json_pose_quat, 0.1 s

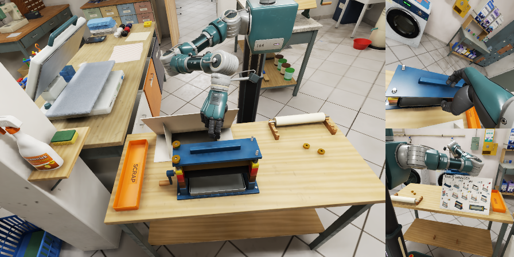R 599 -254 1125, 2 -1 -100, 93 -36 2, 43, tips 15 17 124, 24 76 126, 7 76 126, -10 40 66, -21 39 60. Base. Camera 1090 -277 1630, -70 -10 -71, -4 99 -10
{"arm": {"position": [0.599, -0.254, 1.125], "rotation": [0.008, 0.824, 0.566, 0.005], "gripper": 0.043, "thumb": [0.015, 0.017, 0.124], "index": [0.024, 0.076, 0.126], "middle": [0.007, 0.076, 0.126], "ring": [-0.010, 0.040, 0.066], "little": [-0.021, 0.039, 0.060]}, "base": [0.000, 0.000, 0.000]}

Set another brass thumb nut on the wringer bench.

{"arm": {"position": [0.634, -0.313, 1.125], "rotation": [0.011, 0.832, 0.554, 0.008], "ring": [-0.010, 0.041, 0.065]}, "base": [0.000, 0.000, 0.001]}
